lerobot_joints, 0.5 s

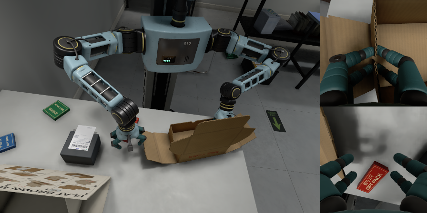R joints 111 58 -119 104 -76 79 -51, 455 -265 79, -7 5 -100, 4 -100 -5, 65, tips 19 -40 123, 19 41 124, -19 40 123, -19 -40 124. L joints 92 60 -108 130 -127 64 -10, 456 166 42, 46 -10 -88, -4 -100 9, 0, tips 19 8 129, 19 -5 124, -19 -6 126, -19 9 127. Torso joints 605. Base. Camera 854 -293 770, -62 21 -75, 20 97 11
{"right_j1.pos": 111.4, "right_j2.pos": 57.8, "right_j3.pos": -118.6, "right_j4.pos": 103.7, "right_j5.pos": -76.4, "right_j6.pos": 78.6, "right_j7.pos": -51.4, "right_grip.pos": 58, "right_thumb_x.pos": 18.6, "right_thumb_y.pos": -40.3, "right_thumb_z.pos": 123.1, "right_index_x.pos": 18.6, "right_index_y.pos": 40.6, "right_index_z.pos": 123.6, "right_middle_x.pos": -18.6, "right_middle_y.pos": 39.6, "right_middle_z.pos": 123.4, "right_ring_x.pos": -18.6, "right_ring_y.pos": -39.8, "right_ring_z.pos": 123.5, "left_j1.pos": 91.5, "left_j2.pos": 59.8, "left_j3.pos": -107.5, "left_j4.pos": 130.1, "left_j5.pos": -126.8, "left_j6.pos": 64.5, "left_j7.pos": -10.5, "left_grip.pos": 0, "left_thumb_x.pos": 18.8, "left_thumb_y.pos": 8.0, "left_thumb_z.pos": 129.5, "left_index_x.pos": 18.6, "left_index_y.pos": -4.8, "left_index_z.pos": 123.8, "left_middle_x.pos": -18.6, "left_middle_y.pos": -6.2, "left_middle_z.pos": 125.5, "left_ring_x.pos": -18.6, "left_ring_y.pos": 8.6, "left_ring_z.pos": 126.7, "t1.pos": 604.6, "forward.pos": 0.0, "left.pos": 0.0, "turn_left.pos": 0.0}

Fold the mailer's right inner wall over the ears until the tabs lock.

{"right_j1.pos": 112.4, "right_j2.pos": 51.7, "right_j3.pos": -114.7, "right_j4.pos": 107.3, "right_j5.pos": -70.8, "right_j6.pos": 73.5, "right_j7.pos": -42.7, "right_grip.pos": 57, "right_thumb_x.pos": 18.5, "right_thumb_y.pos": -39.6, "right_thumb_z.pos": 124.0, "right_index_x.pos": 18.6, "right_index_y.pos": 40.3, "right_index_z.pos": 123.6, "right_middle_x.pos": -18.6, "right_middle_y.pos": 39.9, "right_middle_z.pos": 123.4, "right_ring_x.pos": -18.6, "right_ring_y.pos": -40.9, "right_ring_z.pos": 124.2, "left_j1.pos": 91.4, "left_j2.pos": 59.5, "left_j3.pos": -107.7, "left_j4.pos": 129.7, "left_j5.pos": -126.8, "left_j6.pos": 64.5, "left_j7.pos": -10.6, "left_grip.pos": 0, "left_thumb_x.pos": 18.6, "left_thumb_y.pos": -4.5, "left_thumb_z.pos": 123.4, "left_index_x.pos": 18.6, "left_index_y.pos": 9.3, "left_index_z.pos": 115.4, "left_middle_x.pos": -18.6, "left_middle_y.pos": -0.2, "left_middle_z.pos": 123.1, "left_ring_x.pos": -18.6, "left_ring_y.pos": 1.0, "left_ring_z.pos": 123.6, "t1.pos": 603.6, "forward.pos": 0.0, "left.pos": 0.0, "turn_left.pos": 0.0}
